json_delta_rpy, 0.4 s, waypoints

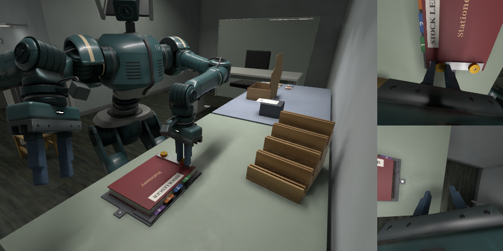R 467 -446 184, 40 -20 -90, 51 -77 39, 46. L 447 -106 55, 1 1 -100, -100 -1 -1, 23. Base. Camera 849 -502 410, -64 66 -39, 72 70 1

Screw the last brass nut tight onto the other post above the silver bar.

{"left": {"rotation": {"roll": 0.1, "pitch": 0.8, "yaw": -52.2}, "grip": 0.18}}
